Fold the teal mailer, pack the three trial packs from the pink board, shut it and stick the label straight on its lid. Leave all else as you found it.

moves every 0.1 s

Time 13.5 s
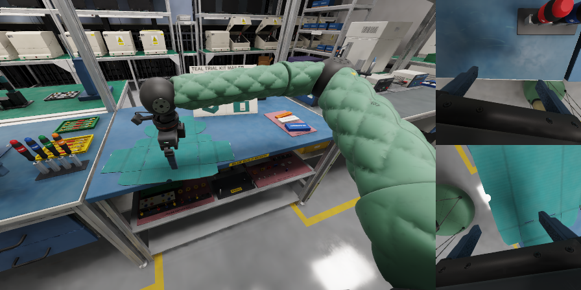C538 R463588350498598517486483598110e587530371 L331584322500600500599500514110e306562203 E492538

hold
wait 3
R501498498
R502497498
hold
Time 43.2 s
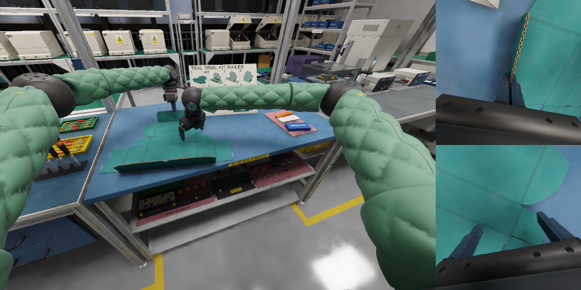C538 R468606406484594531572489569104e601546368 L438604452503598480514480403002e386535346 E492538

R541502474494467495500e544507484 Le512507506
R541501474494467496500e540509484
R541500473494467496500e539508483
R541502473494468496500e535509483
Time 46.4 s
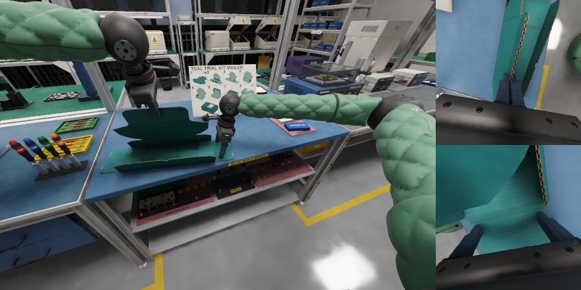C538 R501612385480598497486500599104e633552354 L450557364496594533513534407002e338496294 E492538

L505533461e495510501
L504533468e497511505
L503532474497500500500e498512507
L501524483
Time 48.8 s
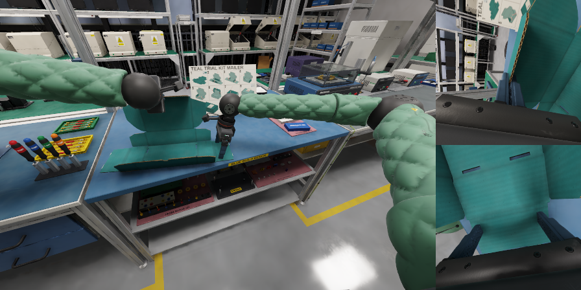C538 R501612385479598497486500599104e633552354 L445555398488537592506593464002e338503299 E492538

L492520550519499503500e509532530
L492523546518499503500e510533530
L493525540516499503500e510532528
L494522532512499502500e511526524
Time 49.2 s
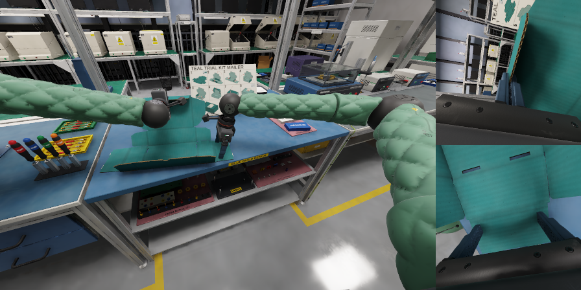C538 R501612385480598497486500599104e633552353 L443564416487512598502599488002e341515310 E492538

L496516521508499502500e509520518
L497508511502499501500
L498497501490499499500
L499488494478499497500
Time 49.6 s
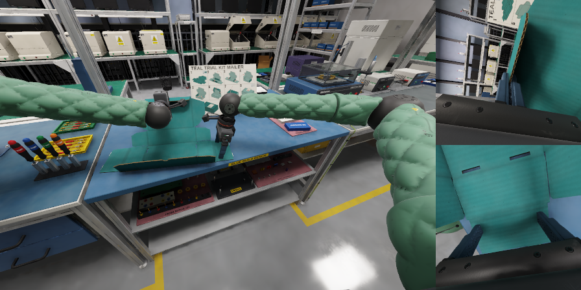C538 R501612384479598497486500599104e633552353 L442567420487514598502599486002e342518312 E492538

L500484492472499497500e504465488
L500485494471499497500e509464491
L500487498471499497500e513469496
R500506499 L499489500470499496500
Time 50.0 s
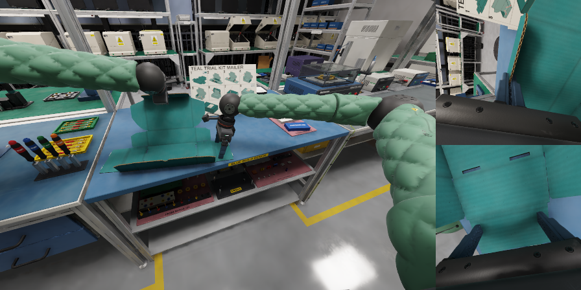C538 R500612385479598497486500599104e633552353 L442560418490558581508581442002e344503306 E492538

R500498499 L499490502471499496500
R501490500 L499491502473499497500
R504485502 L504493503483499499500
R508484506 L509494506493500499500
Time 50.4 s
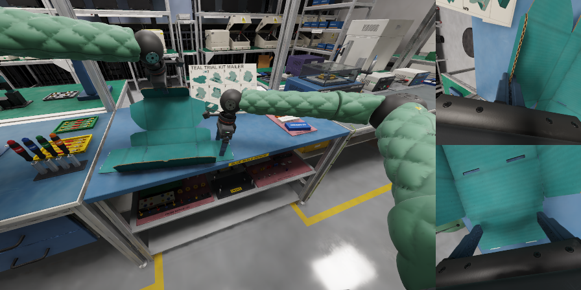C538 R502609385479598497486500599104e634550352 L443558419492582557511558419002e350497307 E492538

R516490513 L516496513499500500500e520499520
R523495521 L523498521e527499526
R531499528 L530499528e535501532
R534500532e513503490 L535500532e539503535
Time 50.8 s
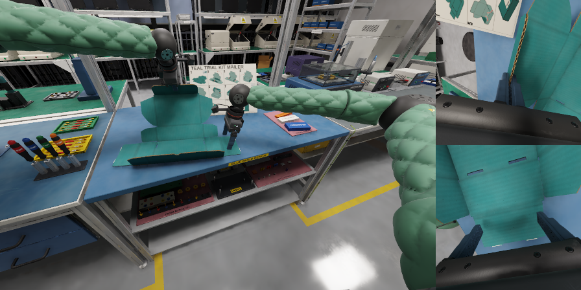C538 R512607395479598497486500599104e639550349 L453557429492582557511557419002e359495316 E492538

R539499537e514502490 L539499536e545505538
R540499537e512503491 L540498537e548507538
R540499536e510505492 L538498536e548509535
R536498534e506504495 L536498534e547510532
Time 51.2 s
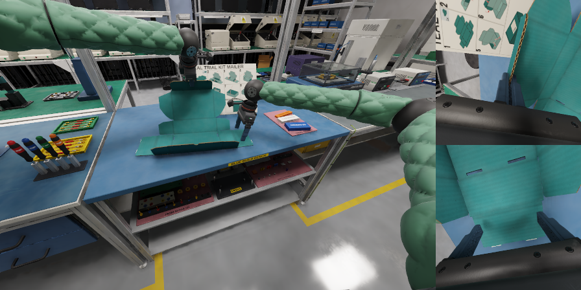C538 R529607410479598497486500599104e645550343 L470557445492582556511557419002e377496329 E492538

R530498529e503504498 L530498529e541511527
R525499524e501504500 L525498523e536511523
R517502517 L517498516e527511517
R511506510 L510499510501500500540e520510513
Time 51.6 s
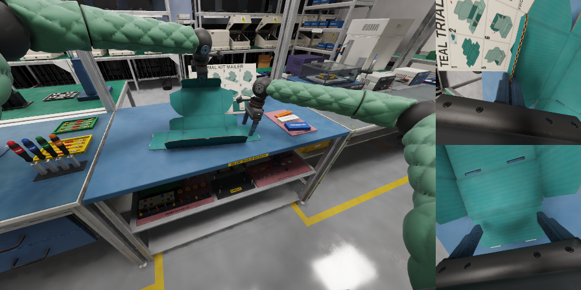C538 R538608420479598497486500599104e647551341 L480557454492582557511557419002e390498336 E492538

R504508504 L504498504501500500540
R501509500 L500497500500500500540
R499510499 L499493495500500500540
R500510499 L500490493500500500520
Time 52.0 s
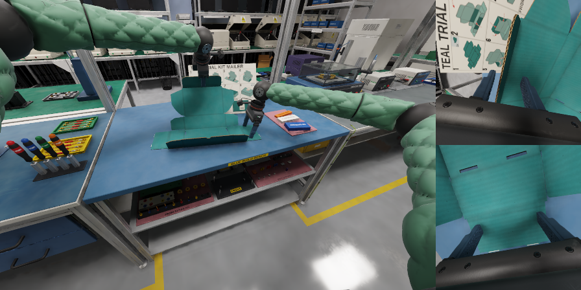C538 R539612421479598497486500599104e647553341 L481556454492582557511557419050e391498337 E492538

L500492494
R500506499
hold
hold
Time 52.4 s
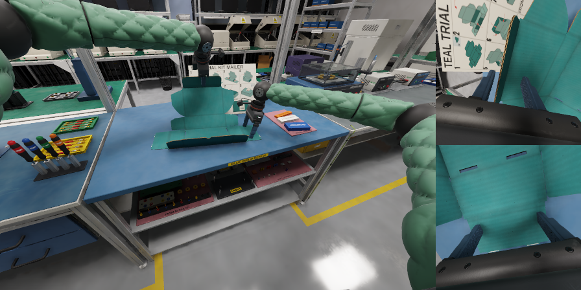C538 R539612421479598497486500599104e647553342 L481555454492582557511557419050e391497337 E492538

hold
L499498499
hold
L498497499
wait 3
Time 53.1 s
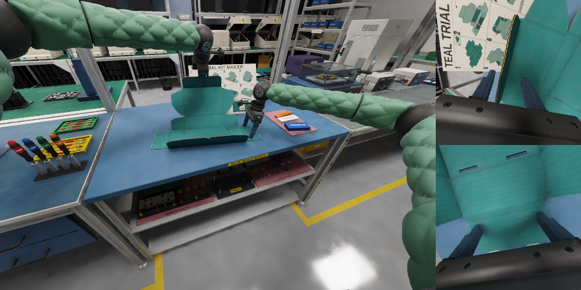C538 R539612421479598497486500599104e647553342 L481555454492582557511557419050e391497337 E492538

L502490478511499501500
L502483457519498501460e481477479
L494491446514494495460e471485478
L483508448502490488460e465503483
